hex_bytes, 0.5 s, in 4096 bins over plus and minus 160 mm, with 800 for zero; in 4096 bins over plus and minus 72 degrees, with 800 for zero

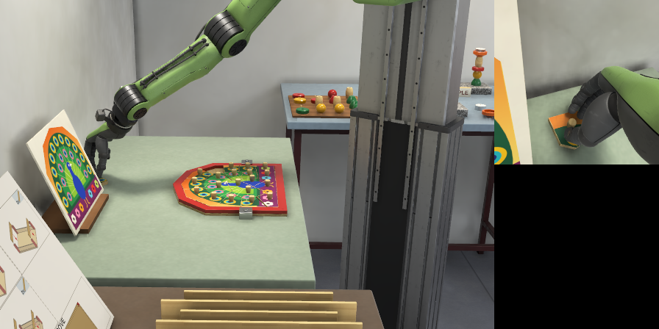R -382 589 1585, -14 98 -17, -67 3 75, 21, tips 15 29 125, 24 65 125, 7 65 125, -10 41 65. Base. Camera 1404, 0 34 94, 100 -1 0

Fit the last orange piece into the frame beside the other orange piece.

7ED80185A815801804FFF80286980180179A802800799801800800800800800800
